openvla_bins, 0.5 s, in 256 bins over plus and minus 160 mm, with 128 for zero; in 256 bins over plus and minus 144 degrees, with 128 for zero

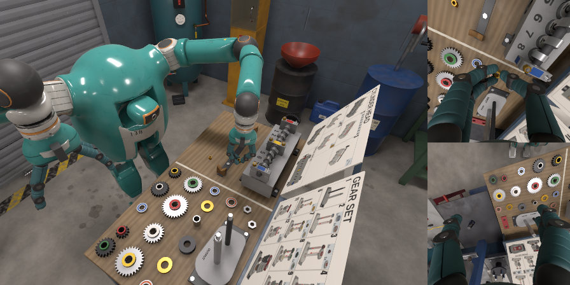R -295 83 519, 0 72 70, 69 -50 52, 126, tips 0 -75 146, 12 74 147, -12 74 147. L 93 60 861, -1 72 70, 99 11 -11, 1, tips 0 10 145, 12 -9 146, -12 -8 146. Base. Camera 1629, 1 -72 -70

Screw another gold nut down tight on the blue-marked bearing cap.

128 128 128 128 128 128 255 128 128 128 128 128 128 128 128 128 183 124 105 129 94 95 0 128 127 128 128 129 128 128 128 128 128 128 128
